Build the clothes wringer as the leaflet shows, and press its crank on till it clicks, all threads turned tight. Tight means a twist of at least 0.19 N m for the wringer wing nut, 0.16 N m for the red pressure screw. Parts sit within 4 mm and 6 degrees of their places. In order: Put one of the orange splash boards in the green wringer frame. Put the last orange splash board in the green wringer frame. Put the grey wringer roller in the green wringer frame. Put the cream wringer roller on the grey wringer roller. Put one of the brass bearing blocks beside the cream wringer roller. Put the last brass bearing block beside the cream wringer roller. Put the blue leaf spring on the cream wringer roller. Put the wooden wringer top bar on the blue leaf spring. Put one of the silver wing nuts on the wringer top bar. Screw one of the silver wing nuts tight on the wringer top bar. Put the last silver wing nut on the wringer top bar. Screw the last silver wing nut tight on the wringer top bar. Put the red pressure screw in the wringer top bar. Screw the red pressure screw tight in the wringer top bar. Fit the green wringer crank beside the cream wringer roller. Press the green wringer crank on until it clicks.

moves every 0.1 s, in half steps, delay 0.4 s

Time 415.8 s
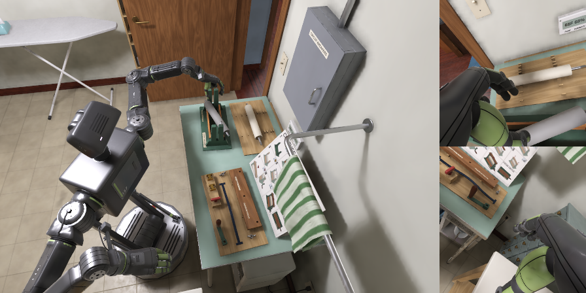C555 R449735294500600500597500525096t515488623i521606624m504606625r487607622l472604602e370722252 L505740502516596479411505455056t515489624i524418625m506418625r490460566l479461559e405724510

L506560496511502509500
L505560498511500509500
L505558498511500509500
L505558498511500509500e514500504
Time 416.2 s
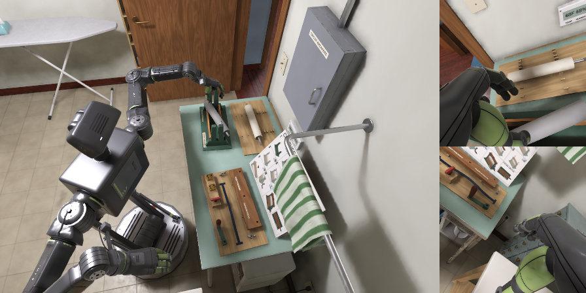C555 R449735294500600500597500525096t515488623i521606624m504606625r487607622l472604602e370722252 L505748502512598484411504455056t515489624i524418625m506418625r490460566l479461559e405723510

L506558496512502507500e518504503
L506556496512502507500
L504542500508500506500
L503520499
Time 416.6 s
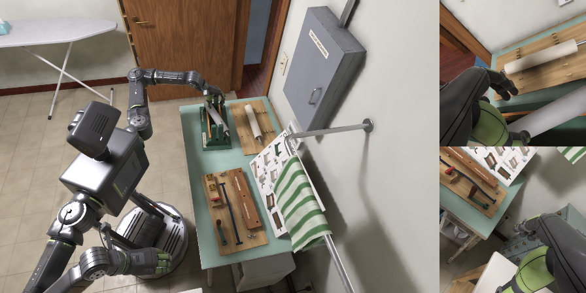C555 R449735294500600500597500525096t515488623i521606624m504606625r487607622l472604602e370722252 L506760501505600492410501456056t515489624i524418625m506418625r490460566l479461559e407721511

hold
L498500499
hold
L500518500
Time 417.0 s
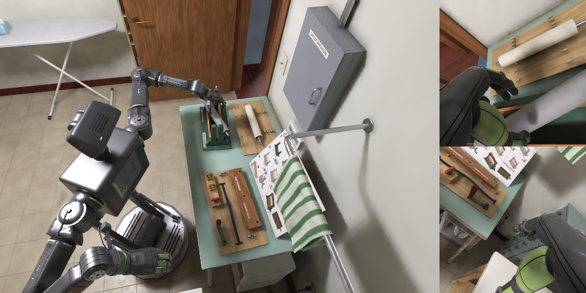C555 R450735294500600500597500525096t515488623i521606624m504606625r487607622l472604602e370721252 L507771501500600499410500457056t515489624i524418625m506418625r490460566l479461559e411721511

L500542500
L497554501
L497550501
L500534500
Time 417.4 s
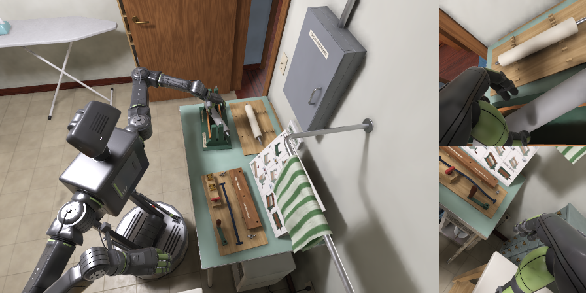C555 R449735294500600500597500525096t515488623i521606624m504606625r487607622l472604602e370721252 L507772501500600500410500457056t515489624i524418625m506418625r490460566l479461559e411721511

hold
hold
Lt500496500i499503500m500502500
Lt500494500i499505500m500505500
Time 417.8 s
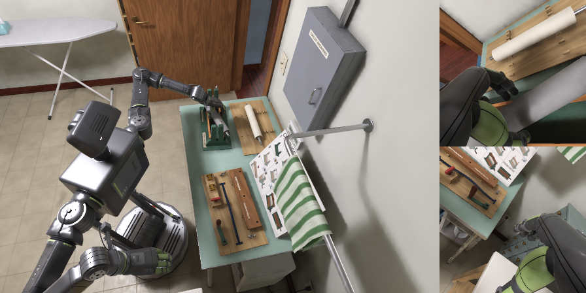C555 R449735294500600500597500525096t515488623i521606624m504606625r487607622l472604602e370721252 L507781501500600500410500457056t515489624i524418625m506418625r490460566l479461559e411721511

Lt500494500i500505500m500505500
Lt500496500i500505500m500505500
Lt500496500i500504500m500505500
Li500505500m500505500
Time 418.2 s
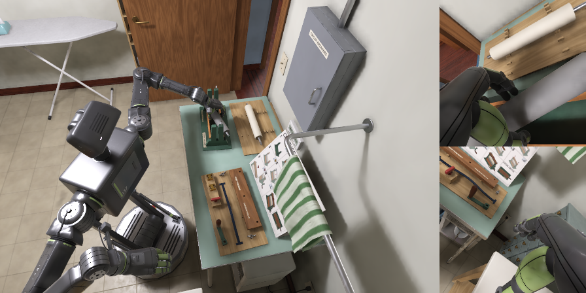C555 R449735294500600500597500525096t515488623i521606624m504606625r487607622l472604602e370721252 L507783501500600500410500457055t515488624i524419625m506418625r490460566l479461559e412721512

Lt501500500i500501500m500501500
Lt501487498i499506499m500506498r500499499l500500499
Lt502474494i499512498m500512496r500500497l500500497
Lt503467490i498516496m499516494l501500497
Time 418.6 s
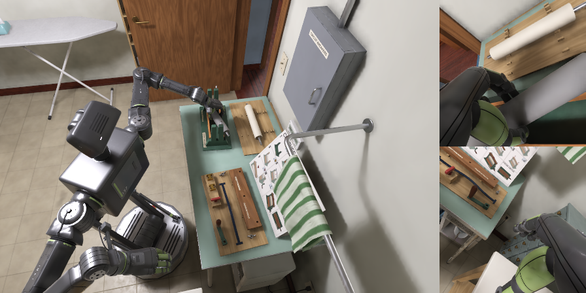C555 R449735294500600500597500525096t515488623i521606624m504606625r487607622l472604602e370721252 L507783501500600500410500457043t515482624i524424625m506424625r490460566l479461559e412721512

Lr500500497l501499497
Lt503467489i498518495m499518494r500500497l501499497
Li499518496r500500497
Lr500500497l500500498
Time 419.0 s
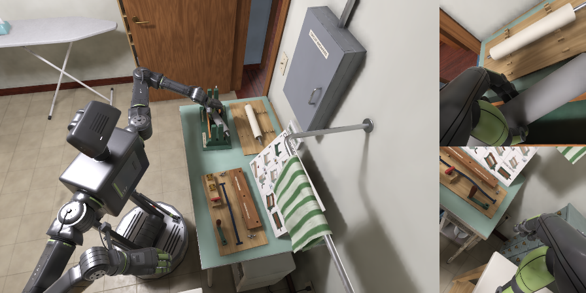C555 R450735294500600500597500525096t515488623i521606624m504606625r487607622l472604602e370721252 L507783502500600500410500457040t515481624i523425625m506425625r490460565l479461559e412721512

hold
Lr500499497l500499498
L499496497
L498490495502496501500
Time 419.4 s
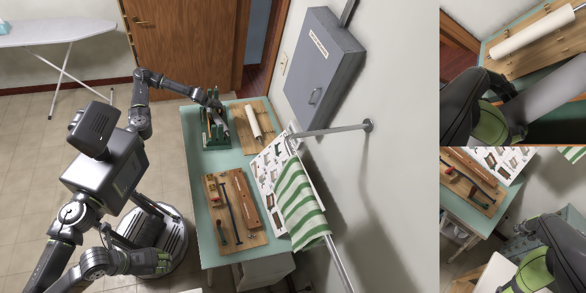C555 R450735294500600500597500525096t515488623i521606624m504606625r487607622l472604602e370721252 L507783501500600499410500457038t515479624i523426625m506426625r490460561l479460555e412721512

L498484495502494501500
L498478495500492500500r500499499l500499499
L497476497500492500500
L496472498500490500500
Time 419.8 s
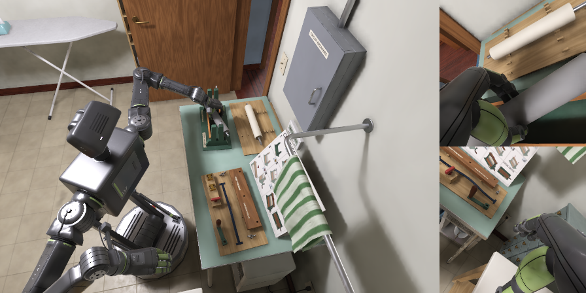C555 R450735294500600500597500525096t515488623i521606624m504606625r487607622l472604602e370721252 L507782501500600499410500457038t515479624i524426625m506426625r490459558l479459552e412721511

L496472498500490500500r499499499
L496476498500492500500e500506500
L496484498
L498490499500498500500
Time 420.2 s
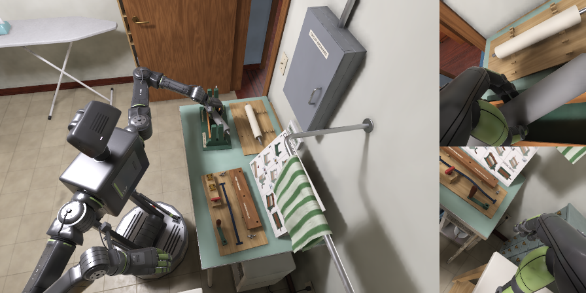C555 R450734295500600500597500525096t515488623i521606624m504606625r487607622l472604602e370721252 L507779501499600500412499452038t515479624i524426625m506426625r490459557l478458551e412721512

hold
hold
hold
hold
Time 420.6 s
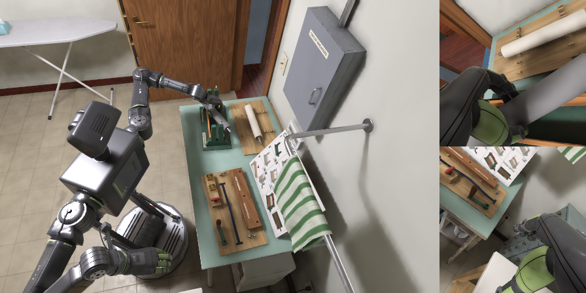C555 R450735295500600500597500525096t515488623i521606624m504606625r487607622l472604602e370722252 L506775501499600500415499447038t515480624i524426625m506426625r490458556l478458551e412722512

L501474498
L501448498499502497500
L498438499
L496438498
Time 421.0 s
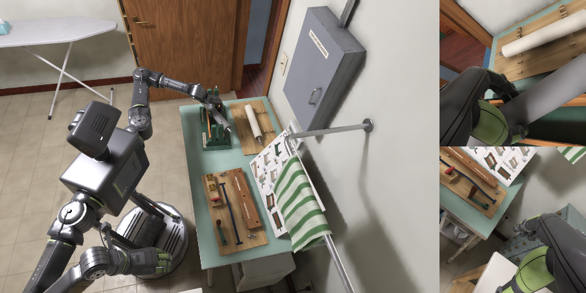C555 R450734295500600500597500525096t515488623i521606624m504606625r487607622l472604602e370722252 L506774501499600500416499446038t515480624i524426625m506426625r490458556l478458551e412722512

L498438499
L500440500498502499500e508508501
L500442500
L499446497500504500500
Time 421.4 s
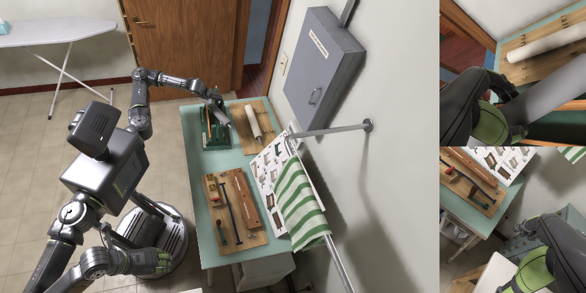C555 R450734295500600500597500525096t515488623i521606624m504606625r487607622l472604602e370722252 L506765501500600499415500447038t515480624i524426625m506426625r490458556l478458551e411721511

L499460497500508500500
L498472499500512500500
L498478499501516498500
L498482499501518498500
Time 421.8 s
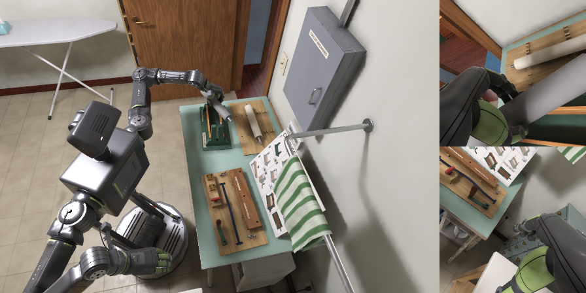C555 R450734295500600500597500525096t515488623i521606624m504606625r487607622l472604602e370722252 L506752501501600499415500448038t515480624i524426625m506426625r490458556l478458551e412722512

L498486499500518500500
L499488497500518500500
L499492497500518500500
L500494500500518500500
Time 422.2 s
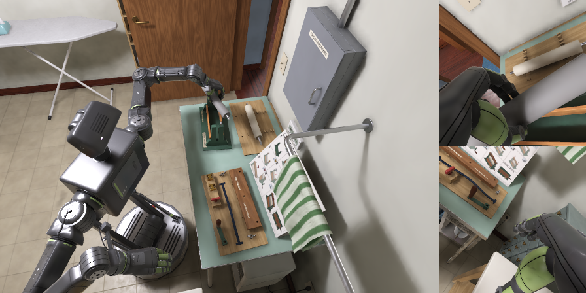C555 R450734295500600500597500525096t515488623i521606624m504606625r487607622l472604602e370722252 L506747501501600499411500455038t515480624i524426625m506426625r490458556l478458551e413722512

L498494499500518500500t502467489m500517495r500499500
L499494497500518500500
L499494497501518498500
L499496497501518498500
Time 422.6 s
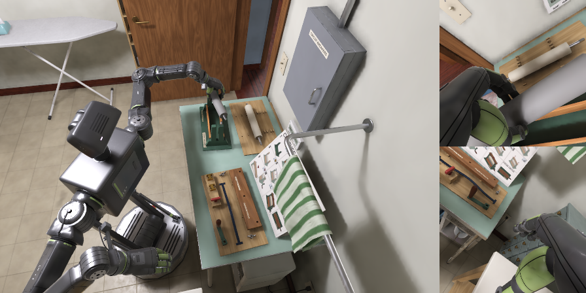C555 R450734295500600500597500525096t515488623i521606624m504606625r487607622l472604602e370722252 L506745501500600499405500469038t515480624i524426625m506426625r490458556l478458551e412722512

L498496499500518500500
L498496499500516500500
L499496497500510500500
hold
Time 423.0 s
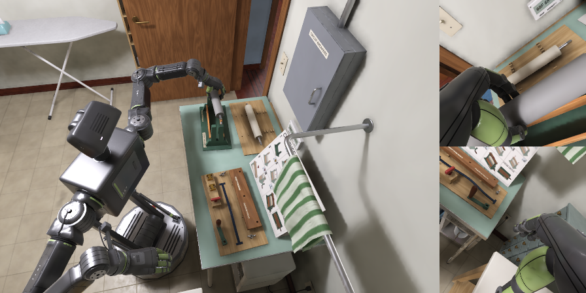C555 R450734295500600500597500525096t515488623i521606624m504606625r487607622l472604602e370722252 L506744501501600499402500481038t514480624i524426625m506426626r490457556l478458551e411723512

hold
hold
L500508500500498500500
L500518500502496501500
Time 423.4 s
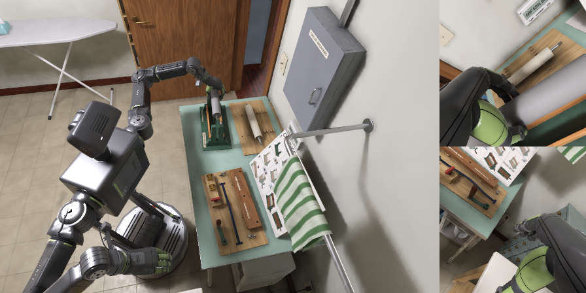C555 R450734295500600500597500525096t515488623i521606624m504606625r487607622l472604602e370722252 L505744501500600499400500492038t514480624i524427625m506426626r490457556l478458551e411724512

L498526499
L499530497502498501500
L498538499e489508500
L499542497e489512500
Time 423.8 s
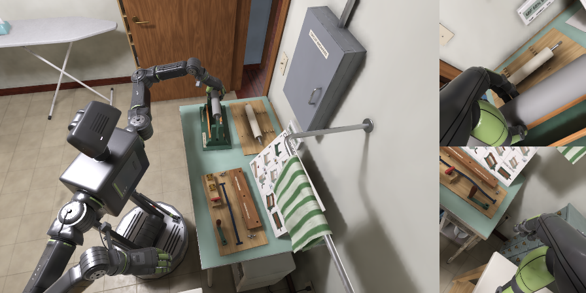C555 R450734295500600500597500525096t515488623i521606624m504606625r487607622l472604602e370722252 L505745501500600499400500492038t514480624i524427625m506426626r490457556l478458551e411724511

L498536499
L498530499
L500526500
L501530498
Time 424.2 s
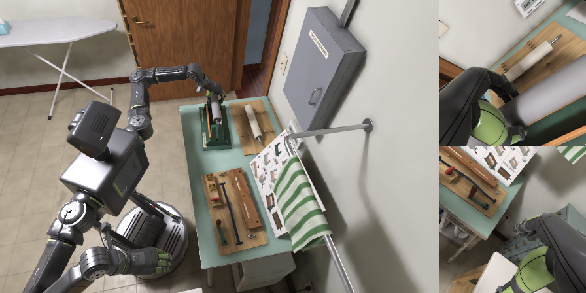C555 R450734295500600500597500525096t515488623i521606624m504606625r487607622l472604602e370721252 L505754501500600500400500490038t514480624i524427625m506426626r490457556l478458551e409724511

L499546497
L499562497t504467489
L498570499
Re498500499 L498570499e498510499
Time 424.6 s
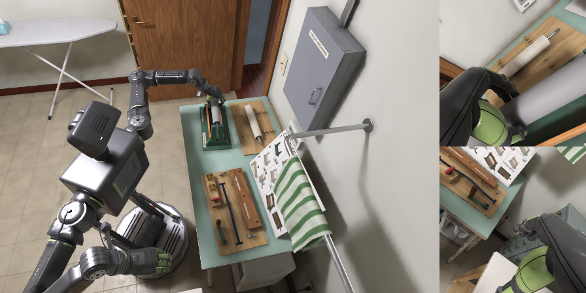C555 R450734295500600500597500525096t515488623i521606624m504606625r487607622l472604602e370722252 L505761501500600500400500490038t514480624i524427625m506426626r490457556l478458551e407725511

L498568499e503514499
L501564498
L499550497
L498532499
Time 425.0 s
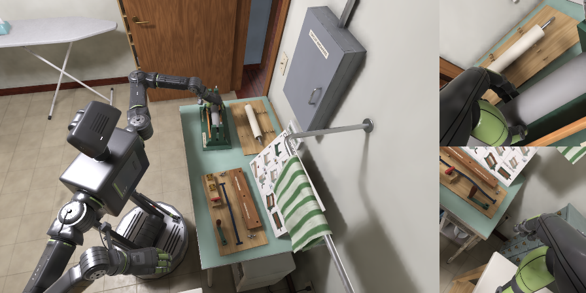C555 R450734295500600500597500525096t515488623i521606624m504606625r487607622l472604602e370722252 L505775501500600500400500490038t515480624i524426625m507426626r490457556l478458551e406726511

L498512499
hold
hold
L499504497t503474493i498513497m499513496
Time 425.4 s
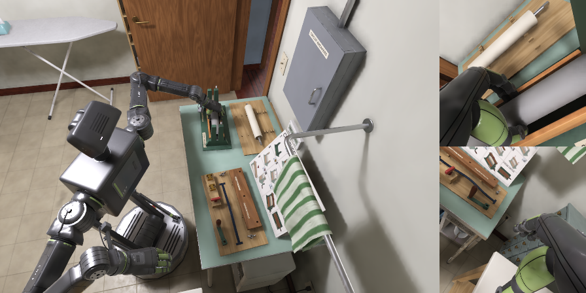C555 R450735295500600500597500525096t515488623i521606624m504606625r487607622l472604602e370721252 L505787501500600500400500490038t515480624i524427625m507426626r490457556l478458551e407728511

Lt501491498i499504499m500504499
Lt500501500i500499500m500499500
L500504500t500503500i501497500m500497500
hold
L498506499502500501500
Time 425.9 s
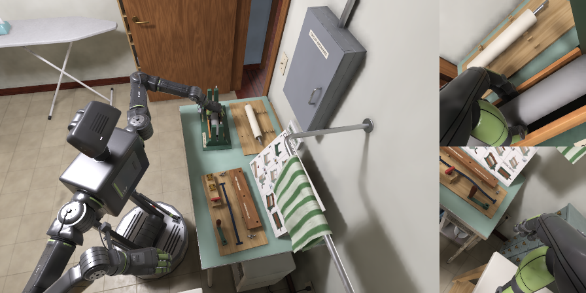C555 R449735294500600500597500525096t515488623i521606624m504606625r487607622l472604602e370721252 L505788501500600500400500490038t515480624i524426625m506426626r490457556l478458551e407728511

L500504500t500506500i500496500m500495500
L500500500t500507500i500495500m500494500
L500494500t500508500i500495500m500494500
Lt500508500i500495500m500494501
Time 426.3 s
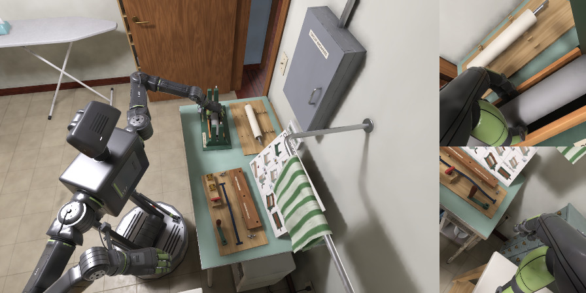C555 R449735294500600500597500525096t515488623i521606624m504606625r487607622l472604602e370721252 L505788501500600500400500490040t515480624i524424625m506425625r490457556l478458551e407728511

Lt500508500
Lm500501500
Lm500502500
L500498500t501512500i500494500m500499500r500501502l500501501
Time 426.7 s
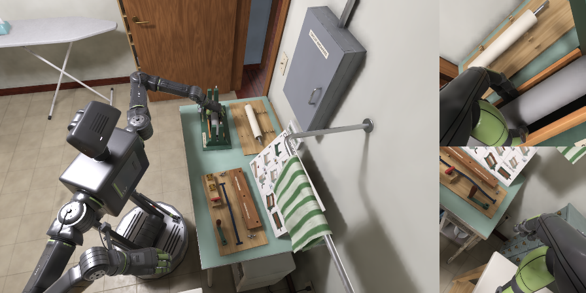C555 R449735294500600500597500525096t515488623i521606624m504606625r487607622l472604602e370721252 L505787501500600501400500490048t515483624i524421625m506420625r490457556l478458551e407727511

L503470499i500493500r500500504l501503503
L513442501t500506501m500499500r500501504l500502505
L549446503500498500500t500496501i500502500r500503504l500501503e547498507
L588466507t500493501i500505501r500502504l500500502e589502510
L618494509500496500500i500504500r500502503l501500502e615500506
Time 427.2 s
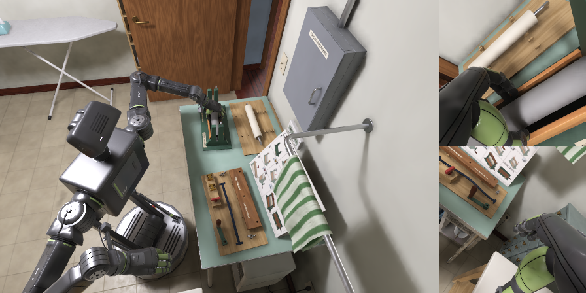C555 R450735294500600500597500525096t515488623i521606624m504606625r487607622l472604602e370721252 L505786501499600500400499490057t515491624i524417625m506420625r490458557l478459552e407727511

L628514511498496499500t500497500i500502500r500500502e625496497
L630526512500496500500r500500502l501500502e628498485
L628526511501496498500l500500502
L622526510501496498500r500500502
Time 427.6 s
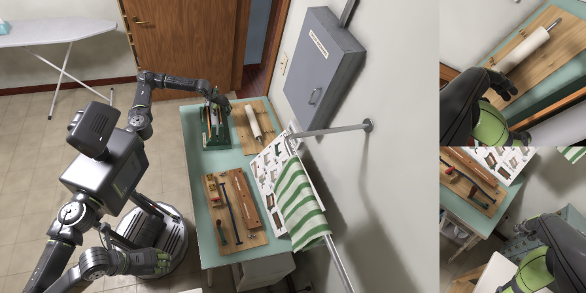C555 R449734294500600500597500525096t515488623i521606624m504606625r487607622l472604602e370722252 L518776502500600500401500489056t515489625i524418626m506419625r490460563l478461556e416726512

L613528511503496499500l500500502
L591530511503496499500
L569528507
L534518506
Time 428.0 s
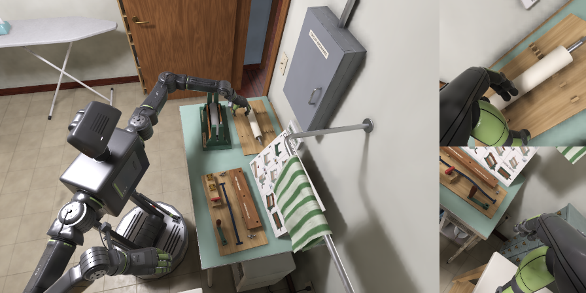C555 R450735295500600500597500525096t515488623i521606624m504606625r487607622l472604602e370722252 L543780504499600499401499486053t515487625i524419625m506419625r490460565l479461558e443726509

hold
L498502504
hold
hold
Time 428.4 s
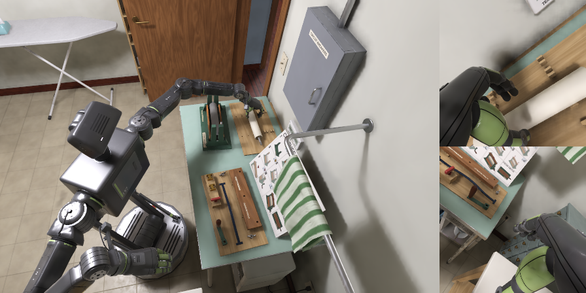C555 R450735294500600500597500525096t515488623i521606624m504606625r487607622l472604602e370722252 L563786505498600499401498484053t515487625i524419625m506419625r490460566l478461560e464727499

L500528500
L500552500500498500500
L499558497
L499550497
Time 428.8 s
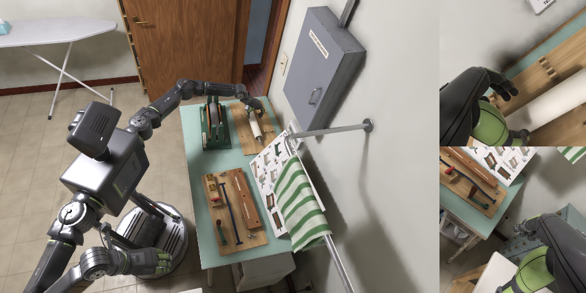C555 R450735294500600500597500525096t515488623i521606624m504606625r487607622l472604602e370722252 L565787506499600500401499484053t515487625i524419625m506419625r490460566l478461560e466728498

L497530501
hold
hold
Lt500495500i500505500m500505500
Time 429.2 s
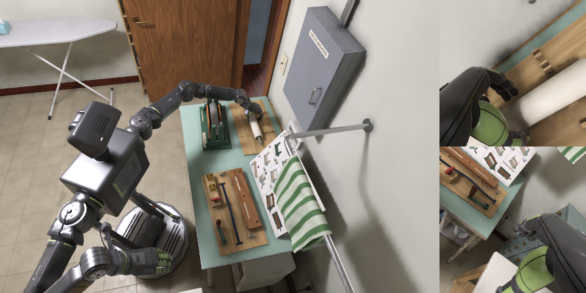C555 R450735294500600500597500525096t515488623i521606624m504606625r487607622l472604602e370722252 L565795506499600500401499483053t515487625i524419625m506419625r490460566l478461560e467730497

hold
Li500505500m500505500
Lt500496500i500505500m500505500
Lt500496500i500505500m500505500
Lt499500500i500501500m500501500
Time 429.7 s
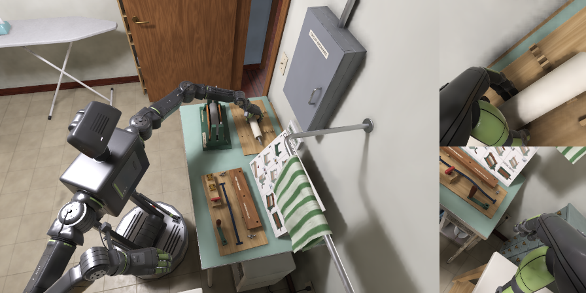C555 R450735294500600500597500525096t515488623i521606624m504606625r487607622l472604602e370722252 L565799506499600500401499483053t515487625i524419625m506419625r490460566l478461560e468731497

Lt500488498i499506499m500506498r500499499l500500499
Lt502475494i499512498m500512496r500500497l501500497
Lt503466489i498517496m499517494
Lr500500497l501499497
